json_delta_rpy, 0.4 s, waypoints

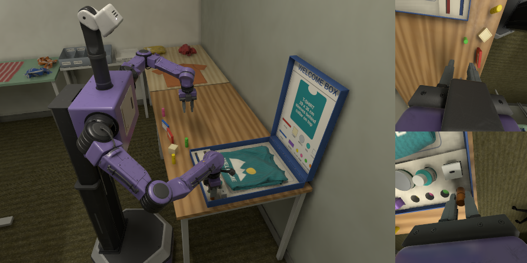R 495 -125 70, 0 0 -100, 24 -97 0, 21. L 372 321 261, 0 0 -100, -99 -16 0, 33. Base. Camera 428 -966 1056, 0 80 -59, 100 0 0

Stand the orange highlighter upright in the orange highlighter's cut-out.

{"right": {"position": {"x": -0.2, "y": 0.2, "z": -10.5}, "grip": 0.19}, "left": {"position": {"x": 0.0, "y": -0.1, "z": 0.1}}, "base": {"forward": 0.1, "left": 0.0, "turn_left": 0.0}}
